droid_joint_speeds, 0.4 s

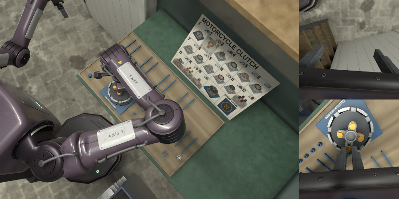R joints 104 38 -116 117 -70 2 -150, 405 -142 135, 0 0 -100, 69 72 0, 11. L joints 26 12 8 86 17 -114 -58, 545 370 127, 0 1 -100, 50 87 0, 110. Torso joints 828. Base. Camera 221 -412 1056, 21 15 -97, 60 -80 1

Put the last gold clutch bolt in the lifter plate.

[-0.05, -0.03, -0.10, -0.04, 0.10, -0.08, -0.59, 1.00, 0.00, 0.00, 0.00, 0.00, 0.00, 0.00, 0.00, 0.00, 0.000, 0.000, 0.000, 0.000]
